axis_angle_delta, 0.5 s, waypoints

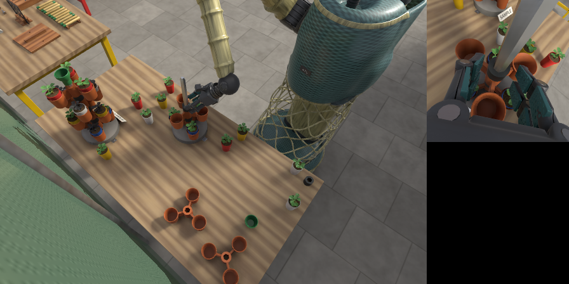R 678 -235 222, 46 -55 -70, -77 -64 -1, 54. Base. Camera 1062 402 1129, -32 -39 -86, -78 63 0

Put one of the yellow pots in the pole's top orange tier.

position: -6.7 8.2 -0.4; rotation: 0.55 0.56 0.62 15.4; gripper: 7.2
base: 0.0 0.0 0.0
